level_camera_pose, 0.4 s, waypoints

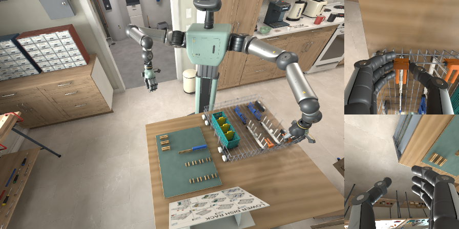R -234 714 907, -9 96 -27, 66 -14 -74, 41, tips 0 -30 145, 23 28 146, 0 28 147, -23 28 147. L 650 885 514, 2 100 3, -98 3 -18, 29, tips 0 23 145, 23 -19 146, 0 -23 147, -23 -19 146. Base. Camera 1014, -7 75 66, 100 10 0
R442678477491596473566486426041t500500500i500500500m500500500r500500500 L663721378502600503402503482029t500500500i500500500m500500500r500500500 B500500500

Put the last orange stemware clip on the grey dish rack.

L662721378502600503402502482013t500497499m500505499r500502499
